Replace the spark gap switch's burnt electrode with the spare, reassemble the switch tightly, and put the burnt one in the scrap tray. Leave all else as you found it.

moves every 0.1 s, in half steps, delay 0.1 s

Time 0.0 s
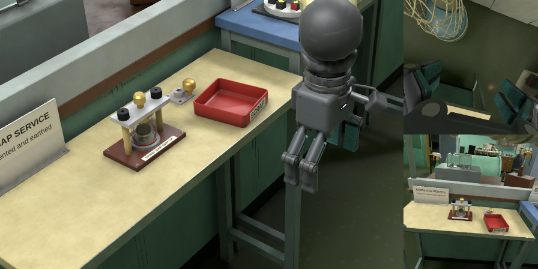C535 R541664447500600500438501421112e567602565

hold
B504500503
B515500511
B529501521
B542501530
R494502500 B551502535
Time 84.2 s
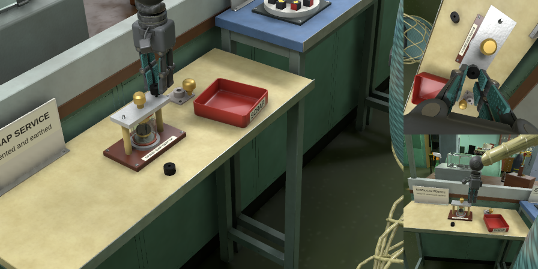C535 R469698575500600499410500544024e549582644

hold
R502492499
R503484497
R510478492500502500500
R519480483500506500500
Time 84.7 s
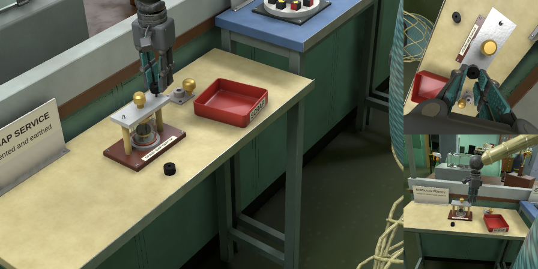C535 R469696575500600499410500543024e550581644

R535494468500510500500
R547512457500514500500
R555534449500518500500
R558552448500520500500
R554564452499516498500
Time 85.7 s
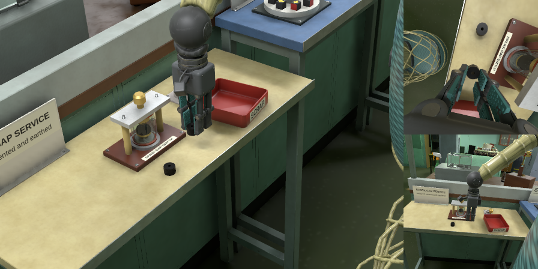C535 R490718556500600500422500563024e540583633

R500546500
R499530498
R500516500
R500508500
hold
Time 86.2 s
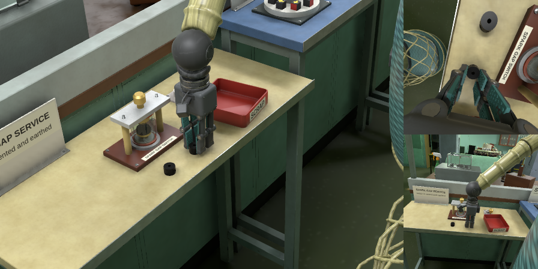C535 R491727556500600500422500563024e537588632

R500502500
hold
hold
R500502500500500500512
hold
hold
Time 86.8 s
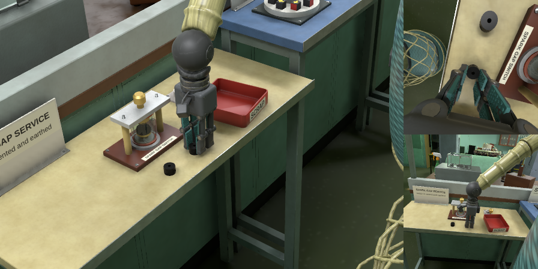C535 R490728556500600500422500563030e537588632

hold
hold
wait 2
R500494500
R500484500
R502466499
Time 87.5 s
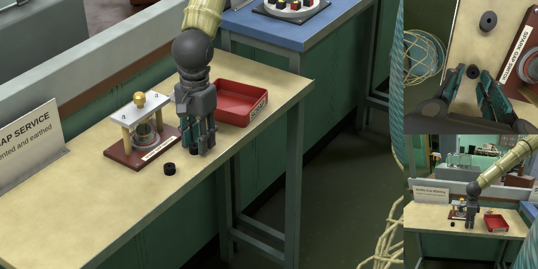C535 R490726556500600500422500563036e538587632

R502448499
R500432500
R497424499
R490422502
R477422503500500500507
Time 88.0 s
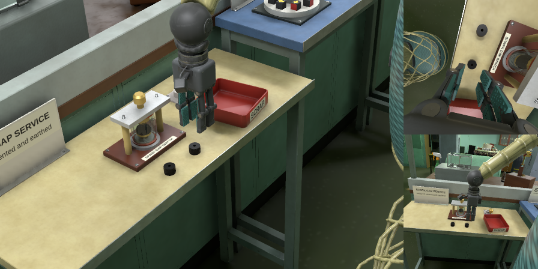C535 R490708557500600500422500563036e545577635

R455424506
R437428509
R422440511
R418456512
R420476511
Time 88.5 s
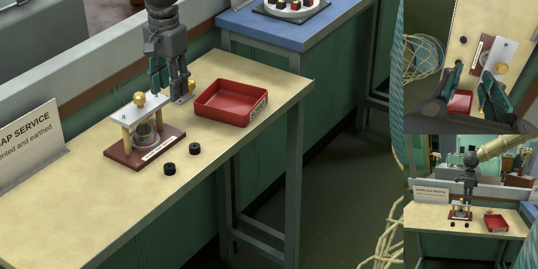C535 R474691559500600500422500563043e547574635

R427494511
R447514507
R467528505
R484538502
R494542500e485514491
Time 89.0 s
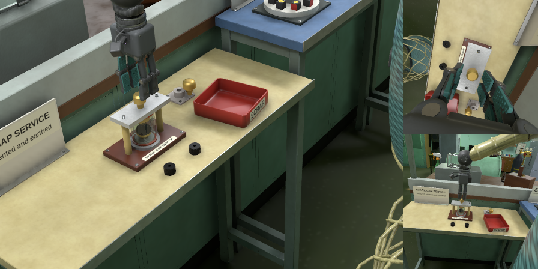C535 R459694561500600500422500563043e540582632

R502532499e491508493
R502516499
hold
R500500500
R500500500500500500460
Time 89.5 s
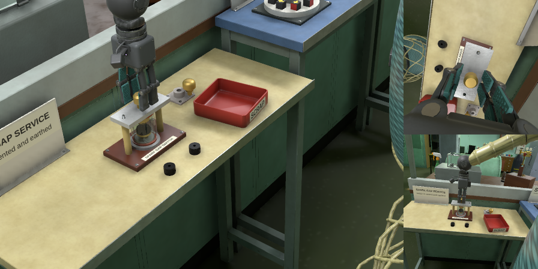C535 R459699561500600500422500563043e539584631

R499500498500500500460
R502500499500500500460
R502500499500500500475
hold
hold
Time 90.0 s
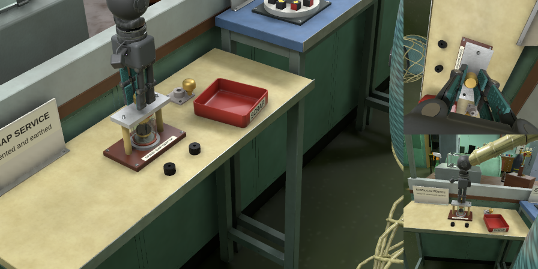C535 R459699561500600500422500563025e539584631

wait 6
R499496498
R499490498
R500472500
R501452497
R500436489
R498436479
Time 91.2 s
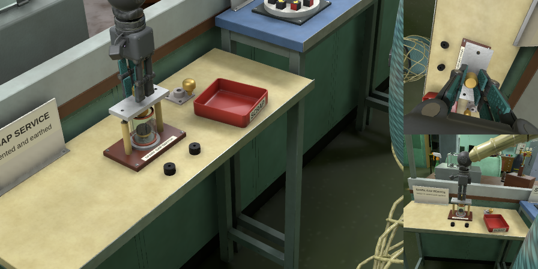C535 R459692560500600500422500563025e540581631

R493450462
R490470444
R487492432
R486510424
R488532423
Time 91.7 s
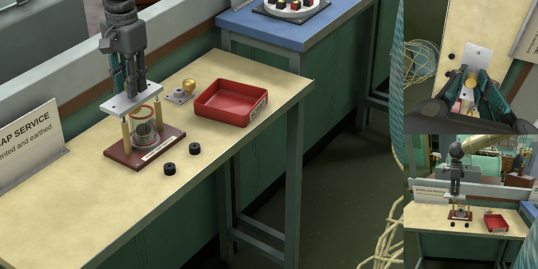C535 R456685544500600500422500563025e536578620

R488548423
R487560421e455532434
R486562424
R486564426
R489562431
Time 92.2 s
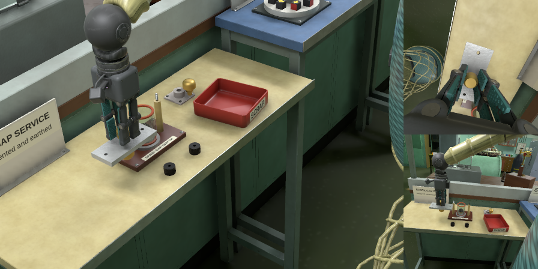C535 R452702523500600500422500563025e524588603

R492560445
R493552462
R497538482
R501526493
R500512500
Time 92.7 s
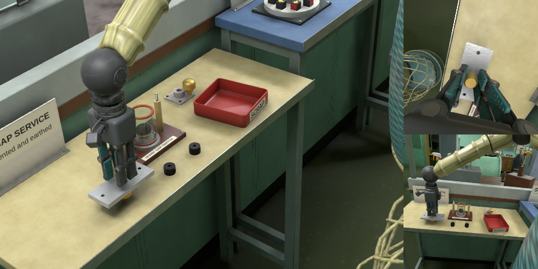C535 R451715514500600500422500562025e518597594

R500504500
hold
hold
R500504500500500500513
hold
hold
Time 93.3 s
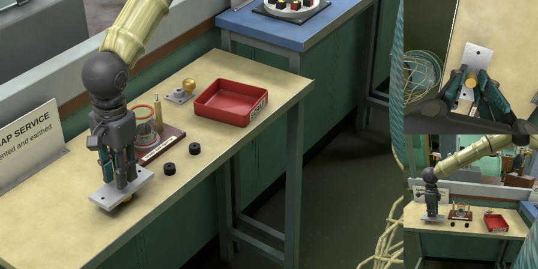C535 R451716514500600500422500563028e518598594

R500500500
hold
hold
hold
R500490500
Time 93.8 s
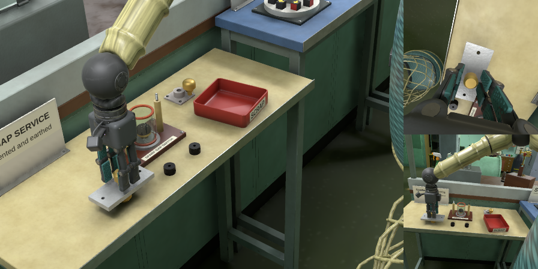C535 R451716514500600500422500562038e518598594

R500476500
R502450504e513464505
R504428514500500500534
R507422538
R513432564
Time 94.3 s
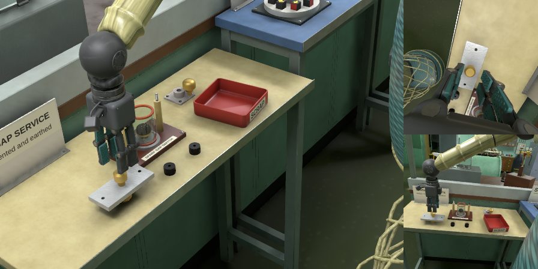C535 R451704516500600500422500563048e520591596

R515458589
R518484601
R519498605
R517498603e541488572
R517498599
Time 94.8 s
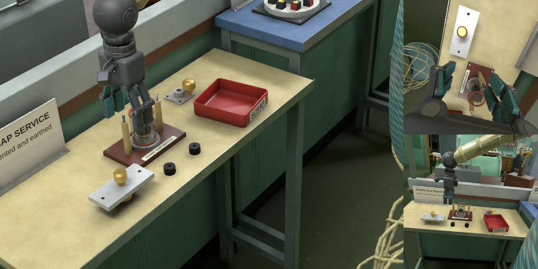C535 R456696545500600499422500562072e533583620

R516502591
R512518566
R506534541
R502550516
R500558504
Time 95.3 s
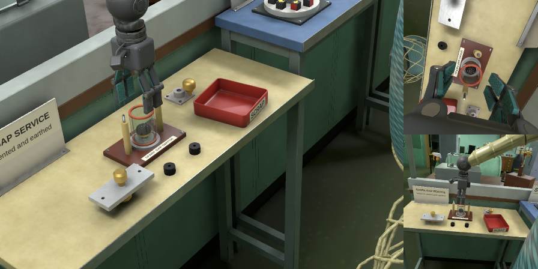C535 R459703561500600499422500562072e538586630

R500546500
R500524500
R499508498
R501502497
hold
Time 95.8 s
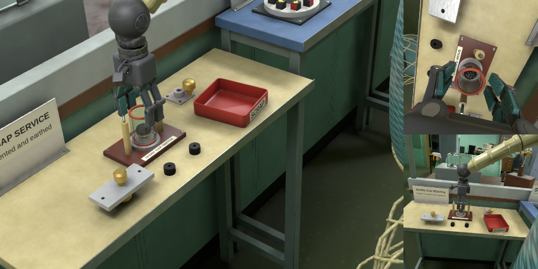C535 R459710561500600500422500563072e536590630

R500498500500500500479
hold
hold
hold
hold
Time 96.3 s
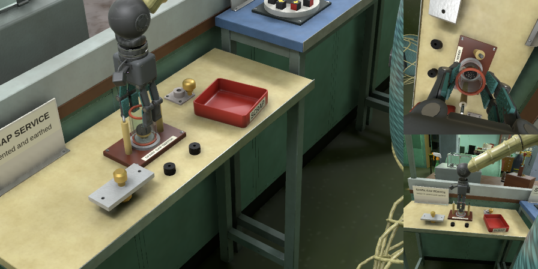C535 R459709561500600500422500563055e536589630

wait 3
R500494500
R500482500
R502458499
R502436499
R500422500
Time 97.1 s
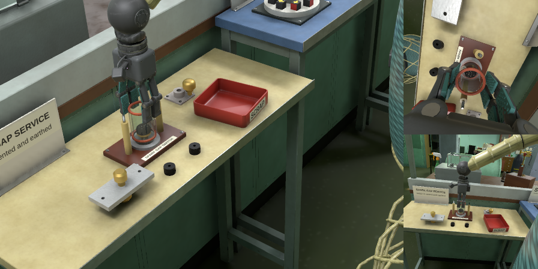C535 R459703561500600500422500563055e538585631

R499418498e521454498
R491422489e512460488
R481434475
R463458459
R447482444
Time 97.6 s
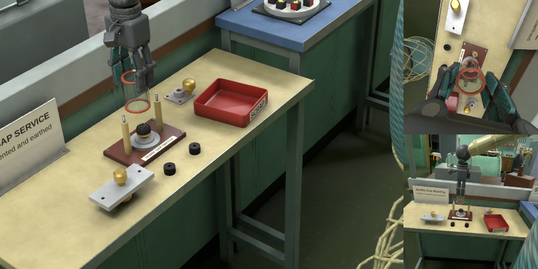C535 R457684558500600500422500563055e541577629

R440504434
R437518431
R440540434
R447562440
R461576458
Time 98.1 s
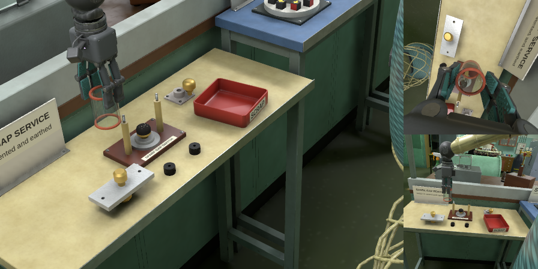C535 R439688539501600500422501563055e525589608

R477580475
R492580490e479542481
R497578499
R500564500
R501548502
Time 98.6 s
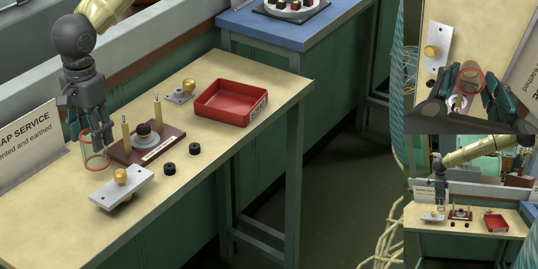C535 R435707534500600500422500563055e520599603

R501526502
R502512499
hold
hold
R500504500500500500512
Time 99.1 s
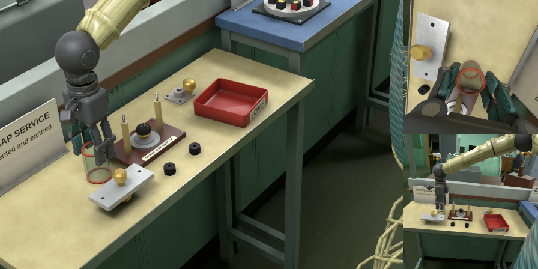C535 R435714534500600500422500562055e519603602

hold
hold
hold
hold
hold
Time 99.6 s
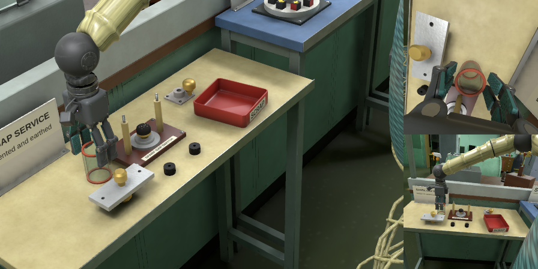C535 R435715534500600500422500562067e519603602

hold
R500492500
R503478501
R506454504
R511434511500500500482
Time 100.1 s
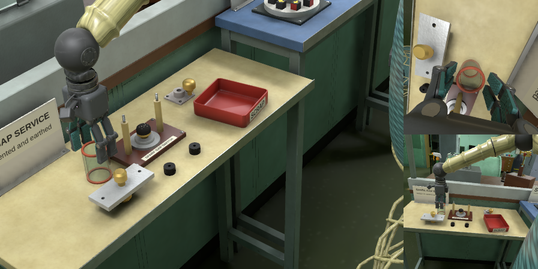C535 R435710535500600500422500562067e520600604

R527428530
R546434548
R558458562e548444563
R564482571
R565496573
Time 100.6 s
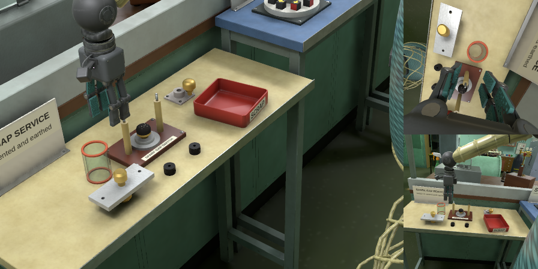C535 R448696548499600500422499563049e531586618

R562506565
R549524551
R532544535
R516568517
R504578505
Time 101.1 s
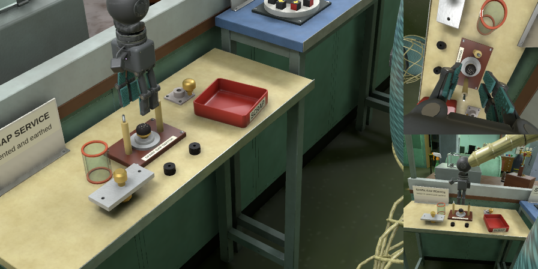C535 R459705561500600500422500562049e537586630

R500576500
R499562498
R500540500
R500520500
hold
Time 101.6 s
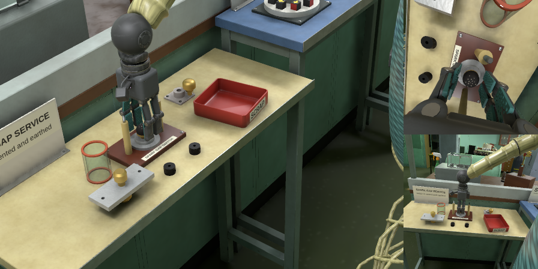C535 R459720561500600500422500562049e533595629

hold
R500498500500500500460
R500500500500500500460
R500500500500500500460
R500500500500500500463
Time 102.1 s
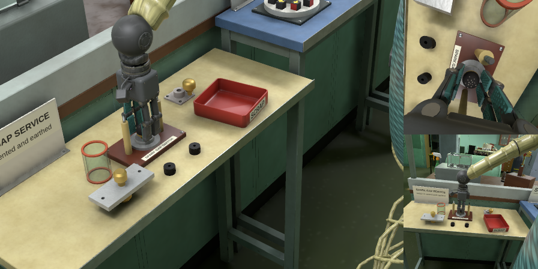C535 R459720561500600500422500562031e533595629

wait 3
R500496500
R500492500
hold
hold
R501486497
